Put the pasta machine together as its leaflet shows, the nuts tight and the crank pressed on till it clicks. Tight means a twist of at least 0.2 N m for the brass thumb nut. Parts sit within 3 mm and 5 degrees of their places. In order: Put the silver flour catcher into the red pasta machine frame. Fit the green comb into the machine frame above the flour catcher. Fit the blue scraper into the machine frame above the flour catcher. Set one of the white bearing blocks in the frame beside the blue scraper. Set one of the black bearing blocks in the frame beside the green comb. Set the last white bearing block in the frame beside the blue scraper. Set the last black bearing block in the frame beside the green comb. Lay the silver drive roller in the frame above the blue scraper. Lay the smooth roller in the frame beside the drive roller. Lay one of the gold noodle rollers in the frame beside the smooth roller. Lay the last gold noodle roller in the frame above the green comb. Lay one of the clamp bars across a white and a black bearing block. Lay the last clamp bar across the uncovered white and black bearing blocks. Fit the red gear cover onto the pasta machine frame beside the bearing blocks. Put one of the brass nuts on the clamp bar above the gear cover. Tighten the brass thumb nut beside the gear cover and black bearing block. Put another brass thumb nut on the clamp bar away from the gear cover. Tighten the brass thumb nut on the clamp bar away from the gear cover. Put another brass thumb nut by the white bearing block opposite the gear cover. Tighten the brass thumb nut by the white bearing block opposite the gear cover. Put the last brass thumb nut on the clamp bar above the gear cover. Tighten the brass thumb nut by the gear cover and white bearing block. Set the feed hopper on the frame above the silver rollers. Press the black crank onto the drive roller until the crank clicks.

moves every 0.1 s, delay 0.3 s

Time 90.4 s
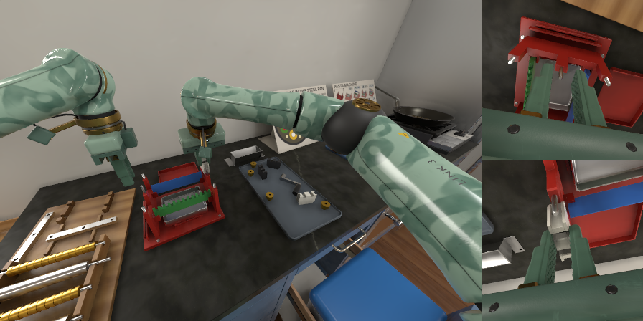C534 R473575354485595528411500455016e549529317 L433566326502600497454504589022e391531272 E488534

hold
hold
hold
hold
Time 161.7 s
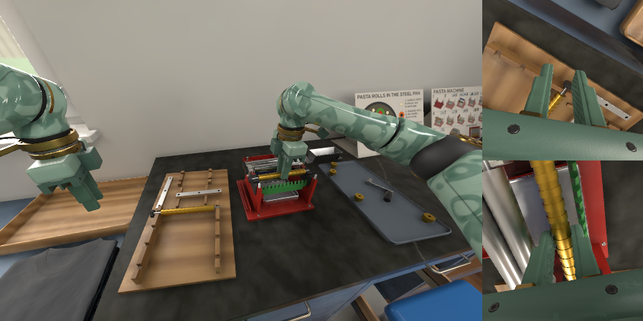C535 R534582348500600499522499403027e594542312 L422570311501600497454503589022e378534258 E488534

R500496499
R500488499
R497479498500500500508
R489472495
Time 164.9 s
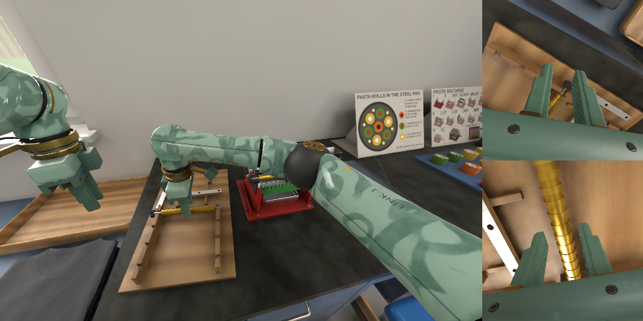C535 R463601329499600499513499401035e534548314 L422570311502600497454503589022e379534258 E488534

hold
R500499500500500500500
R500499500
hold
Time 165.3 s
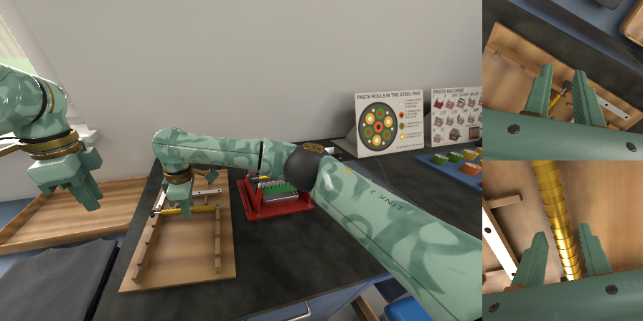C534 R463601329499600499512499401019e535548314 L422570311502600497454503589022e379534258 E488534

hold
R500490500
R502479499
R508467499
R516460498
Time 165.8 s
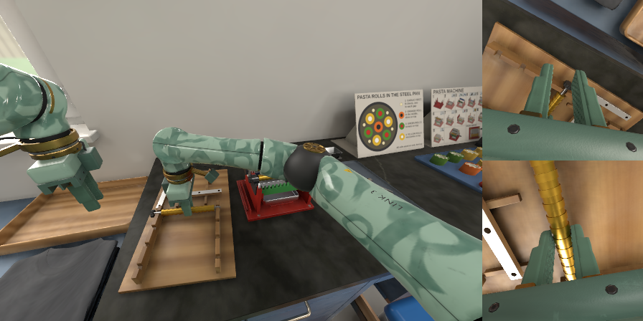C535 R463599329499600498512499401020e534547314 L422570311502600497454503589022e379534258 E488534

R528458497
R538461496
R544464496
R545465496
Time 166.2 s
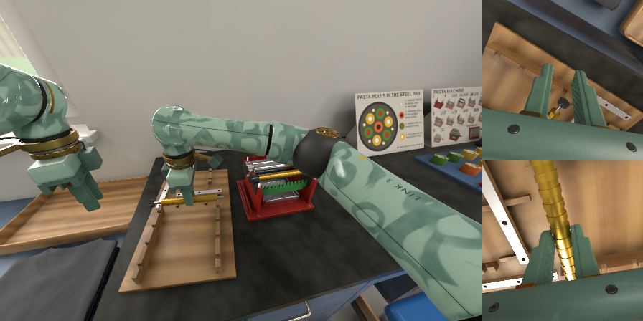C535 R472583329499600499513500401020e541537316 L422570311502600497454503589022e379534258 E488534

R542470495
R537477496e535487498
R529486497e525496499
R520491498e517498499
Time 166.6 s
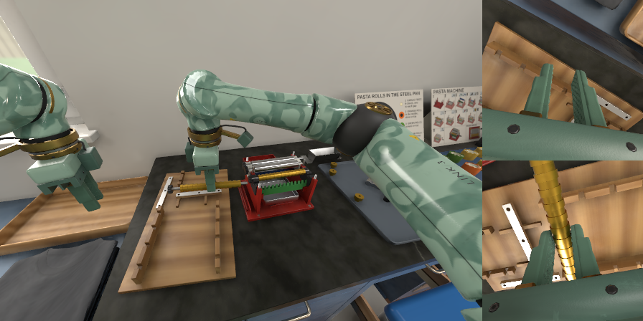C535 R487572327498600499513500401020e559528317 L422570311502600497454503589022e378534258 E488534

R510496499e508497499
hold
hold
hold
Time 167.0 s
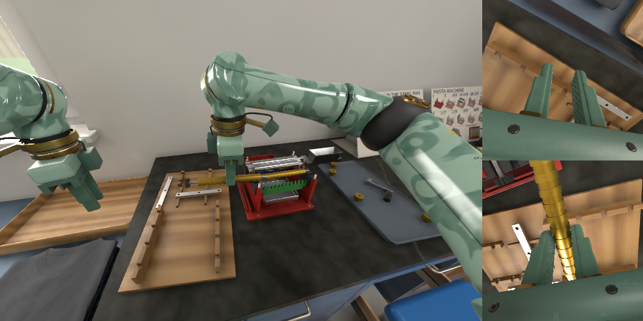C535 R496568327499600499513499401020e567526317 L422570311502600497454503589022e378534258 E488534

R501498499 B500500499
B500502490
B499506473
B499510455
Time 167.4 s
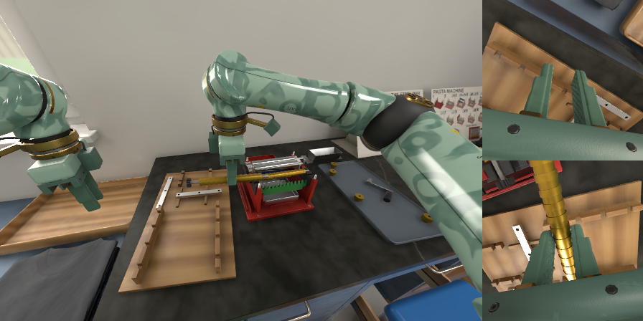C535 R496568327499600499513499401020e567526317 L422570311502600497454503589022e379534258 E488534

B499512443
B499513439
B499512442
B499510452
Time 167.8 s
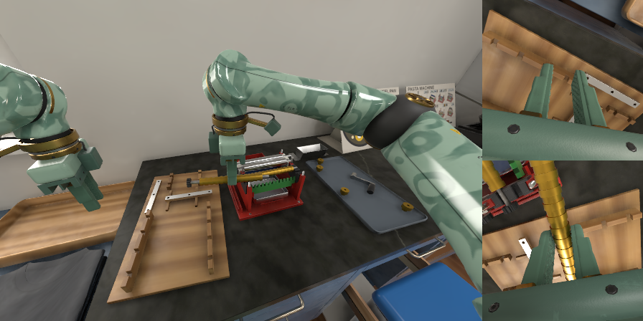C534 R496568327499600499513499401020e567526317 L422570311502600497454503589022e379534258 E488534

B499507468
hold
hold
hold
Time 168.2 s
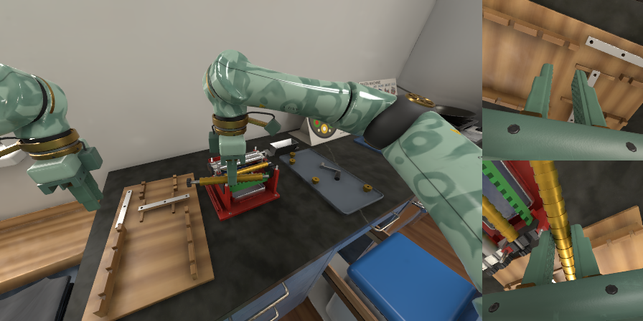C535 R496568327499600499513499401020e567526317 L421570311501600497454503589022e378534258 E488534

hold
R502498502503499501500 L505505506500501500510
R503498506506497502500 L509513514
R505499510509496504500 L515521523501502500500
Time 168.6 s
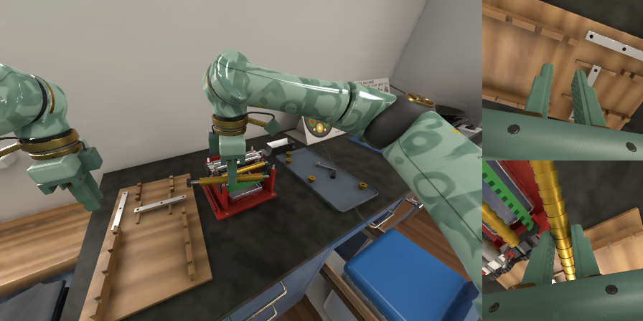C535 R496568327499600499513499401020e567526317 L422570311501600497454503589022e378534258 E488534

R506499513512495505500 L519527530502502500500
R507499514514494505500 L522531534502503500500
R507498515515493505500 L523533535502503501500
R507498516516493506500 L522531534502503501500
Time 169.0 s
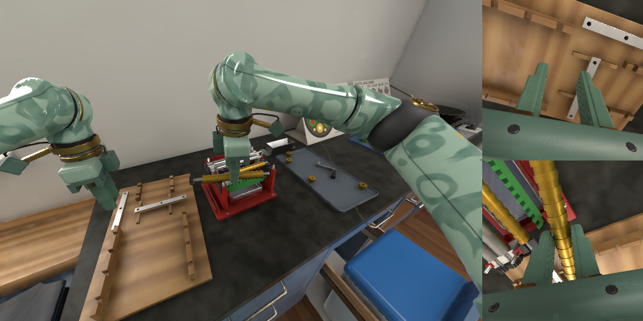C535 R498568332493599514519515403020e571529317 L428580322501600498457503590032e384539266 E488534

R507498516517493506500 L520527530502502500500
R508498516516493506500 L514519522502502500500
R507497516516493506500 L509513514
R507498515517493505500e518528496 L505506507
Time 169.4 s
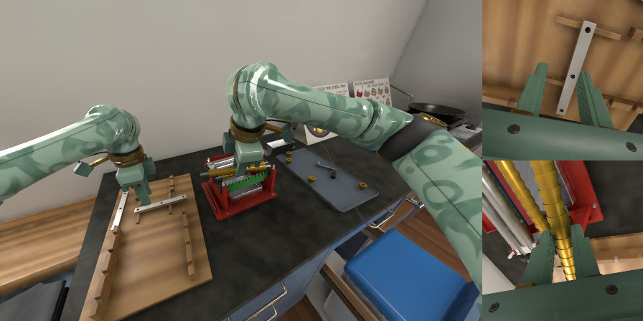C535 R501568338484593533525536410020e579536316 L435592334500600498460502592032e395548277 E488534

R507499515517493505500
R507500515517494504500
R508502515516495503500
R506511510513497503500
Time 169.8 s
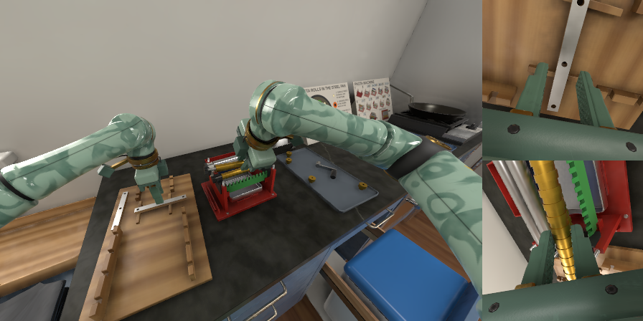C535 R504568345472581551530558424020e587547315 L438595339500600499461501592032e399551279 E488534

R504519506508498502500
R501520502
R501516500
R500508499501500500500
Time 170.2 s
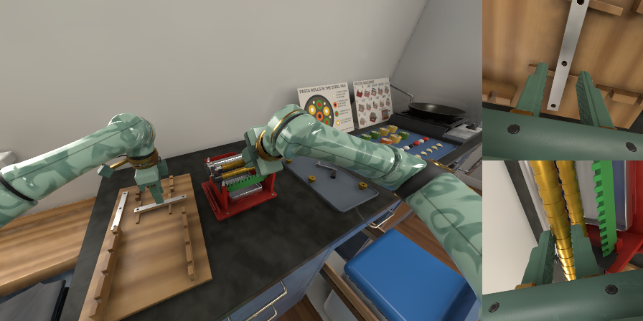C535 R506572350466570563531572438020e592557311 L438595339500600500461500592032e399551279 E488534

R500502499
hold
hold
hold
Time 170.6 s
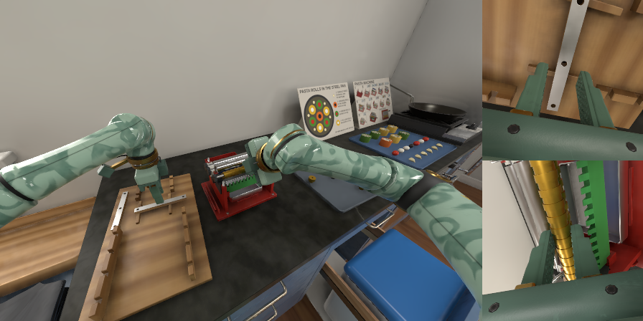C535 R506577350466569564532573439020e593561310 L438595339500600500461500592032e399551279 E488534

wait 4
R501498498
hold
hold
hold
R500500499
R500502499501499501500
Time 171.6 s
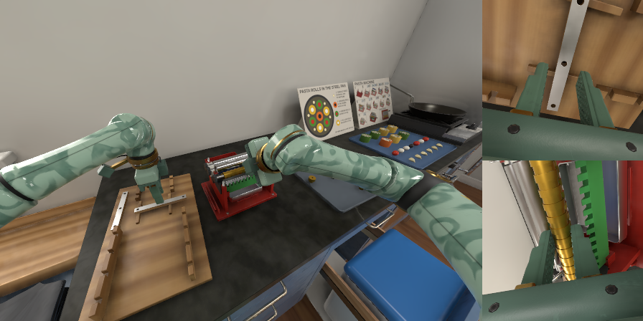C535 R506577350466569564532573439020e593561310 L438595339500600500461500592032e399551279 E488534

R501503498
R502503498501499502500
R501504499
R500505499
R500505499
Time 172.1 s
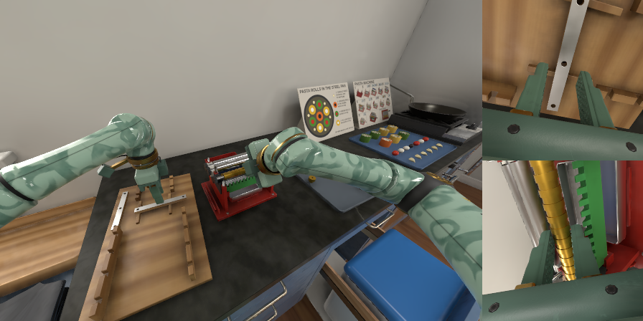C535 R506578350465568564532573440020e595562309 L438595339500600500461500592032e399551279 E488534

R500504499
R501504499
R501503499
hold
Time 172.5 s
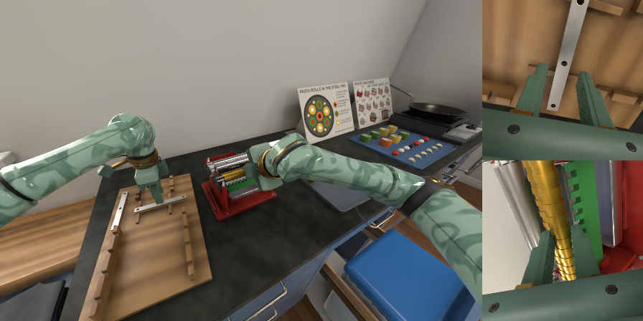C535 R506581350464568564531574440020e595564308 L438595339500600500461500592032e399551279 E488534

hold
R500499499500500500500
hold
hold
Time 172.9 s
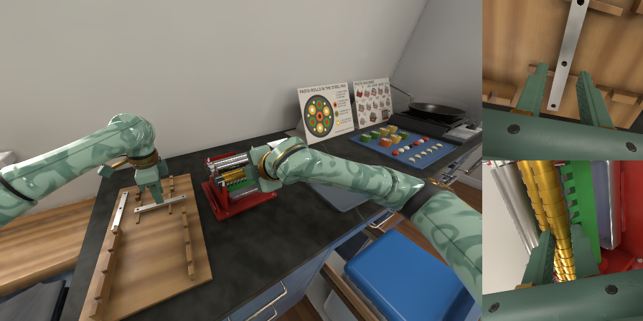C535 R507582350464567565531574440020e595565308 L438595339500600500461500592032e399551279 E488534

L500499499
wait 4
R500499499500500500515
R501498498500500500507
R504493493 L501499500
R506486489
R506475489499500500500
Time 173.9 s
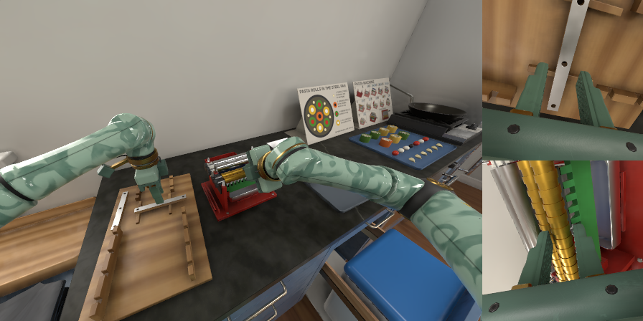C535 R506582350464567565531574440035e595564308 L438595339500600500461500592032e399551279 E488534

R503467492
R501471496
R500479499
R500488500
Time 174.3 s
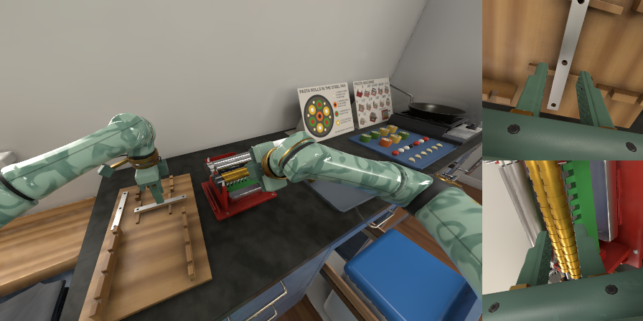C534 R509574346464568564531574440027e597558309 L438595339500600500461500592032e399551279 E488534

hold
hold
hold
hold
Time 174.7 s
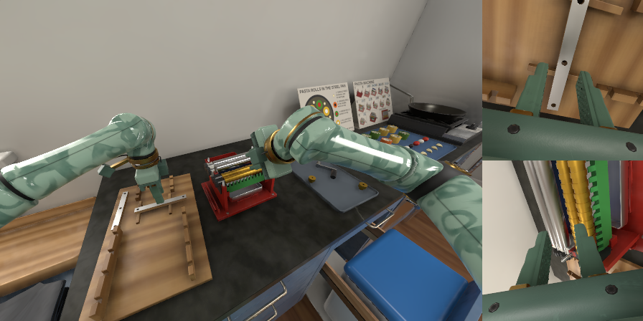C535 R509567346464568564531573440027e596554310 L438595339500600500461500592032e399551279 E488534

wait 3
L499508499
L499516500
L499518500
L500514500500500501500
R500500499 L500508499
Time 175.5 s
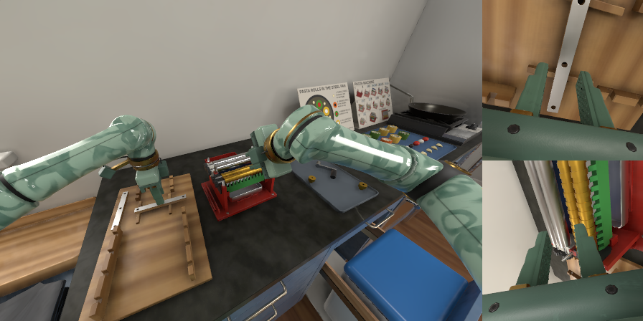C534 R509567346464568564531573440027e596554310 L438599339500600500461500592032e399553279 E488534

hold
hold
L500499500500500500468
hold
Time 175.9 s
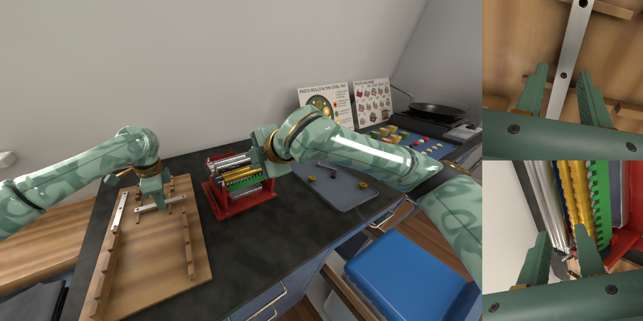C534 R509567346464568564531573440027e596554310 L438602339499600500461500592032e399555279 E488534

hold
L500500499
hold
hold
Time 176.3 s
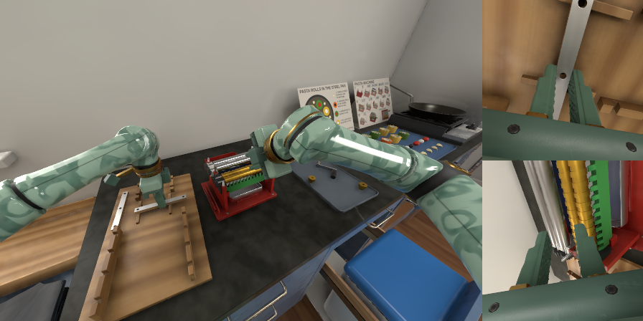C534 R509567346464568564531573440027e596554310 L438602339499600500461500592015e399555279 E488534

R508501497498502499500 L501490500500501500500
R518502494495503499500 L503479500500503500500
R529504490492505498500 L511469502500511500500
R536506488490506497500 L520465504500519500500
R537506488489507497500 L526464506500525500500
R534505489490506498500 L529464507500529500500
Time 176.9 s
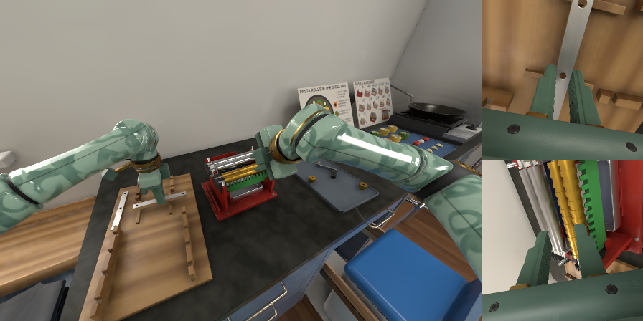C534 R515568343468572561529569434027e601552308 L440595339499600500468500595015e401551280 E488534

R526504491492505498500 L531464506500530500500
R518503493494503498500 L531465506500530500500
R509501496 L530470507500530499500
L530476507500530499500
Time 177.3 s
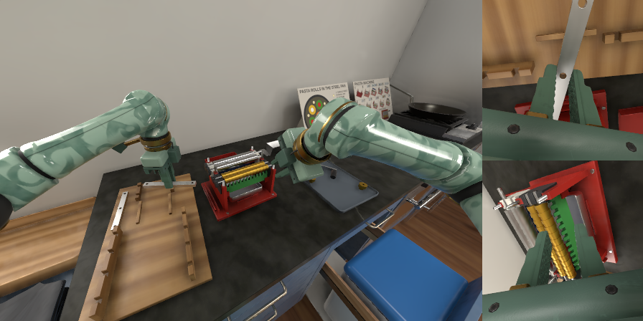C534 R530570339476582553525558422027e610549302 L453578342499600500512501599015e410543286 E488534

L531482507500530500500
L531488507500531500500
L531492507501530500500
L530494506501529499500
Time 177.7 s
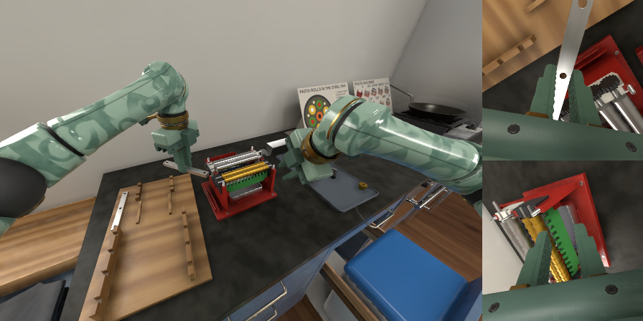C535 R531571338477583551525556421027e612548300 L466569346500600499554501584015e424537291 E488534

L528496506501527499500e530497503
L524499505500523500500e526495500
L516505503501515500500e516500501
L508509501501508500500e505506501
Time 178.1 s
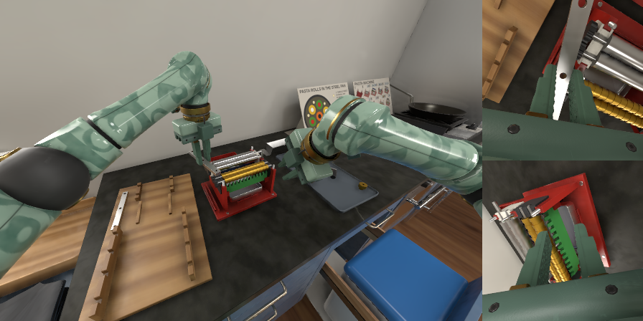C535 R531571338477583551525556421027e612548301 L477567348500600499581501559015e438536293 E488534

L502507500
L500503500500501500500
hold
hold
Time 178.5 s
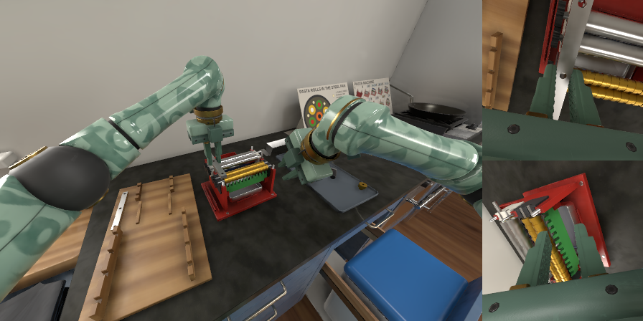C534 R531570338477583551525556421027e612548301 L481570349500600500589501546015e442537293 E488534

hold
hold
hold
L500500500
L500502501501500500500
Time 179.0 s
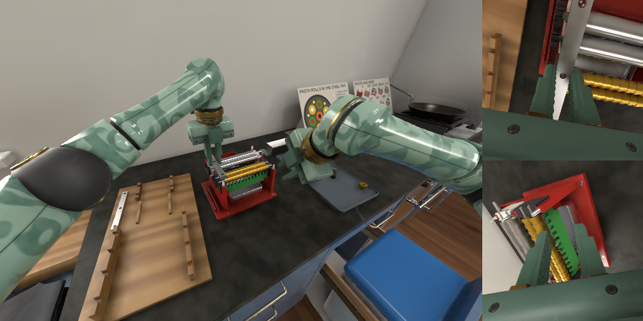C535 R531570338477583551525556421027e612548300 L481570349500600499589501546015e443537293 E488534

L500504501
L500505500
L500506500501500500500
L500506499
L500505499
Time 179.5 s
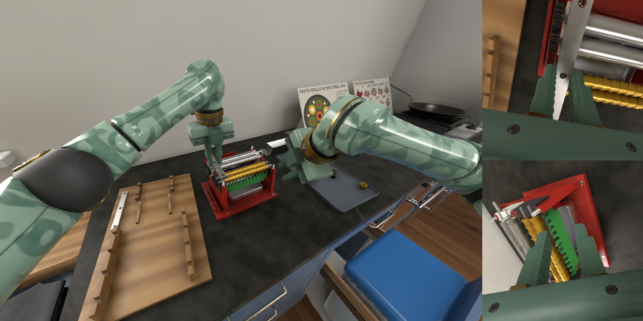C535 R531570338477583551525556421027e612548301 L481571350500600500589500546015e442539293 E488534

L500504500
L500505500
L500505499
L500506499
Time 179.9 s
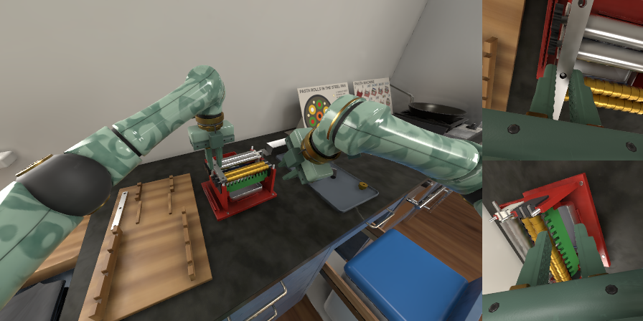C535 R531570338477583551525556421027e612548301 L481574350499600501589500546015e442541293 E488534

L500505500
L500505499
L500505499
L500504500
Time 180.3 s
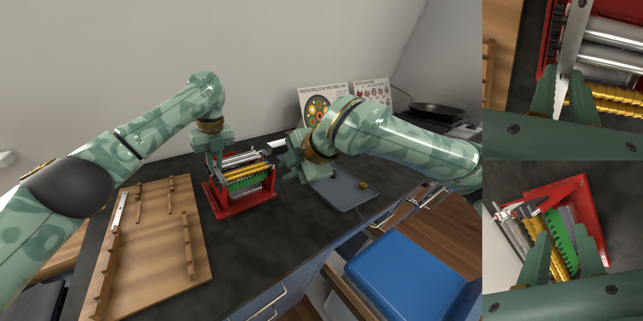C535 R531570338477583551525556421027e612548300 L481577350499600501589500546015e441542293 E488534

hold
hold
hold
E510500
